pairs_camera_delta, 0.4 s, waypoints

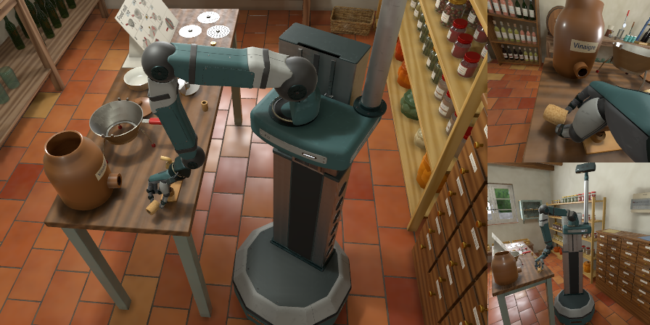R -295 135 1407, -17 91 37, -82 -34 46, 15, tips 15 25 124, 15 68 125, 7 44 64. Base. Camera 1186, -5 -66 -75

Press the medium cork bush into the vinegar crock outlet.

position x=-54 y=-45 z=-2 rotation rx=-11.8 ry=+24.1 rz=+8.6 grip=-15 thumb thumb_x=+1 thumb_y=+13 thumb_z=-3 index index_x=+2 index_y=-13 index_z=-3 middle middle_x=+0 middle_y=+1 middle_z=-2 | base forward=+0 left=+0 turn_left=+0.0
